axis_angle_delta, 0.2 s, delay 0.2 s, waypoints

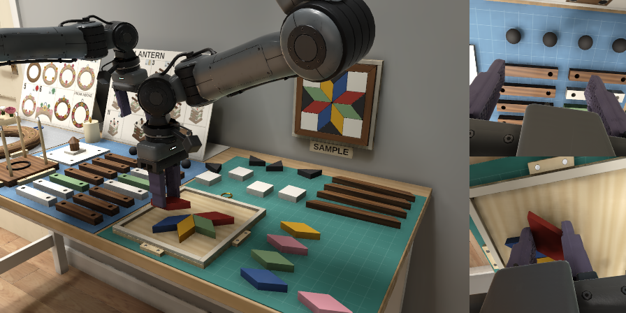R 103 -97 857, 0 0 -100, 100 -1 0, 32. L 326 186 940, 16 -2 -99, -11 -99 0, 94. Base. Camera -453 -603 1219, 80 49 -35, 52 -85 -1

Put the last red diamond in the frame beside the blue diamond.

right position: 0.0 0.0 -0.5; rotation: -0.05 0.21 -0.98 0.7; gripper: 2.2
left position: 0.1 0.0 0.0
base: 0.0 0.0 0.0
